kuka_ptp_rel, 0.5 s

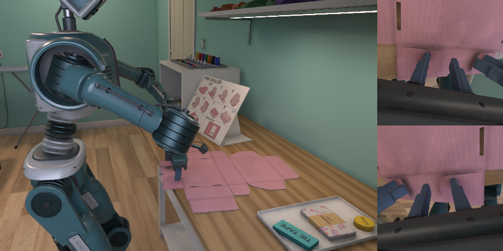R joints 68 38 -102 114 66 -53 83, 349 -49 30, 1 37 -93, -5 -93 -37, 35. L joints 64 40 -96 112 68 -57 71, 354 55 30, -1 -37 -93, -6 -93 37, 35. Torso joints 437. Base. Camera 182 -1023 530, 20 93 -31, 98 -20 1

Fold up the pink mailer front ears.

R: PTP_REL {A1 4.82, A2 3.57, A3 -2.33, A4 12.21, A5 -11.71, A6 -12.72, A7 11.39}
R: GRIP(34.9)
L: PTP_REL {A1 5.09, A2 5.36, A3 -3.06, A4 12.57, A5 -12.41, A6 -9.08, A7 11.25}
